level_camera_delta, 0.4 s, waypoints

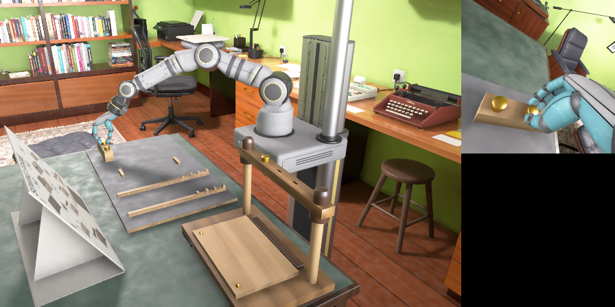R -473 549 1308, 1 99 -12, -100 0 -7, 13, tips 13 27 104, 20 52 105, 5 53 105. Base. Camera 620, 0 42 91, 100 0 0

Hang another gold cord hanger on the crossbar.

R500426500500500500487t501510497i499493498m500494498 B500500500
